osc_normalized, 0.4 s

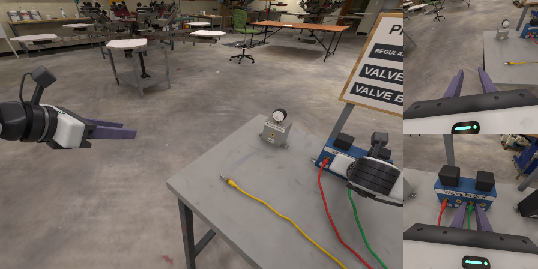R 572 -435 60, 61 -51 -61, -64 -77 0, 28. L 536 241 210, 71 -41 -57, -50 -87 0, 45. Base. Camera 157 7 491, 80 6 -60, 7 -100 0

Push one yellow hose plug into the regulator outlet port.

[-0.175, 0.266, 0.279, 0.000, -0.002, 0.243, 0.52, 0.000, 0.000, 0.000, 0.000, 0.000, 0.000, 0.30, 0.000, 0.000, 0.000]
